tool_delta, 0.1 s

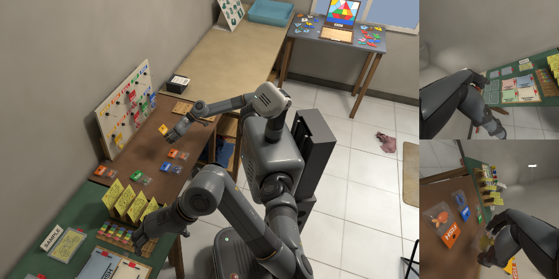R -185 1198 1187, -67 73 10, -33 -18 -93, 54, tips 17 11 123, 27 81 125, 6 82 125, -16 81 121. L -109 743 379, 0 100 0, 99 0 15, 96, tips 17 13 122, 29 -106 123, 6 -107 125, -18 -107 121. Base. Camera 2098, 1 71 70, 100 -1 0

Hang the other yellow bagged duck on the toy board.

R466532509499471499485t500507500i500496499m500497499r500499500 L500499500 B500500500
